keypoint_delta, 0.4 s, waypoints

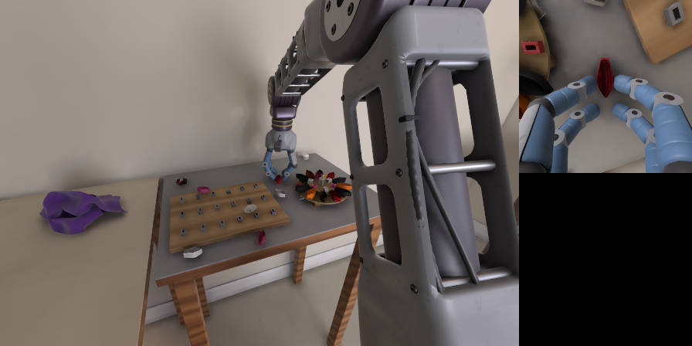R 64 321 603, 0 100 1, -98 0 17, 16, tips 18 -16 147, 18 17 147, -18 15 147, -18 -14 147. Base. Head -19 28. Camera 344, 0 47 88, 100 0 0

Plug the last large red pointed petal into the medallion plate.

R502470496484500505516500494t500516493i500478490m500478490r500522490 B500500500
